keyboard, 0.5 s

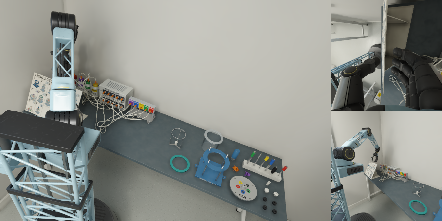R -613 912 1369, -15 91 -39, 33 42 85, 31, tips 0 -30 175, 30 24 178, 0 24 178, -30 24 178. Base. Camera 2015, 11 62 78, 98 -17 0

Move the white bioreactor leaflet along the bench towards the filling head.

> a3 f16 s9 x3 thumb 0 5 0 index 0 -3 -1 middle 0 -2 -1 ring 0 -2 -1
